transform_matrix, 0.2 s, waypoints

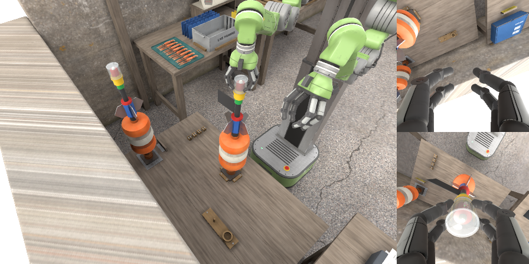R 650 1 673, 1 -1 -100, -48 88 -2, 31, tips 19 -23 146, 18 24 145, -18 23 145, -18 -24 145. L 682 259 707, 56 6 -83, 31 91 27, 35, tips 18 26 147, 18 -25 147, -18 -25 146, -18 25 146. Base. Camera 1180 459 1235, -36 -52 -77, -78 62 -6
right matrix: -0.877 -0.481 0.010 0.650 -0.481 0.877 -0.013 0.001 -0.002 -0.016 -1.000 0.673; gripper: 0.031; thumb: 0.019 -0.023 0.146; index: 0.018 0.024 0.145; middle: -0.018 0.023 0.145; ring: -0.018 -0.024 0.145
left matrix: -0.767 0.315 0.559 0.682 0.414 0.909 0.056 0.259 -0.490 0.274 -0.827 0.707; gripper: 0.035; thumb: 0.018 0.026 0.147; index: 0.018 -0.025 0.147; middle: -0.018 -0.025 0.146; ring: -0.018 0.025 0.146
base: 0.000 0.000 0.000

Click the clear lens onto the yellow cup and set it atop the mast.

right matrix: -1.000 -0.021 0.001 0.650 -0.022 1.000 -0.017 0.000 -0.001 -0.017 -1.000 0.671; gripper: 0.016; thumb: 0.019 -0.004 0.138; index: 0.020 -0.005 0.133; middle: -0.016 -0.005 0.133; ring: -0.016 0.006 0.132
left matrix: -0.767 0.315 0.558 0.683 0.415 0.908 0.057 0.259 -0.489 0.275 -0.828 0.707
